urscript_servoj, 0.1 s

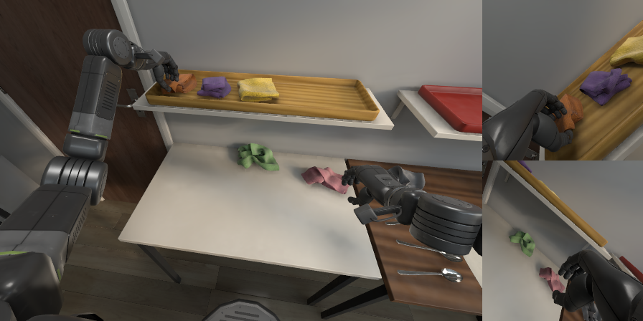R joints 101 75 -119 140 -161 54 -97, 411 -232 280, 33 6 -94, 93 16 34, 30, tips 15 24 124, 21 69 125, 4 69 125, -13 70 121, -27 71 110. L joints 63 31 -16 74 41 -75 -3, 670 331 421, 33 -5 -94, -93 16 -33, 32, tips 15 -23 124, 21 -70 125, 4 -70 125, -12 -71 122, -28 -73 109. Torso joints 394. Base. Head 8 46. Camera 72 11 708, 69 10 -72, 14 -99 0
servoj([1.7637, 1.3018, -2.0750, 2.4413, -2.8131, 0.9459, -1.6882]) # right
rq_move(174) # right
set_thumb([0.015, 0.024, 0.124]) # right
set_index([0.021, 0.069, 0.125]) # right
set_middle([0.004, 0.069, 0.125]) # right
set_ring([-0.013, 0.070, 0.121]) # right
set_little([-0.027, 0.071, 0.110]) # right
servoj([1.0996, 0.5385, -0.2705, 1.2917, 0.7171, -1.3028, -0.0527]) # left
rq_move(170) # left
set_thumb([0.015, -0.023, 0.124]) # left
set_index([0.021, -0.070, 0.125]) # left
set_middle([0.004, -0.070, 0.125]) # left
set_ring([-0.012, -0.071, 0.122]) # left
set_little([-0.028, -0.073, 0.109]) # left
set_torso([0.394])
set_base([0.000, 0.000, 0.0000])
set_head([0.1409, 0.8018])

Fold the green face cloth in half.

rq_move(173) # right
set_ring([-0.013, 0.070, 0.122]) # right
set_little([-0.027, 0.072, 0.110]) # right
servoj([1.1056, 0.5582, -0.2644, 1.3383, 0.7309, -1.3667, -0.0332]) # left
set_ring([-0.012, -0.071, 0.121]) # left
set_little([-0.027, -0.073, 0.109]) # left
set_head([0.1430, 0.8022])
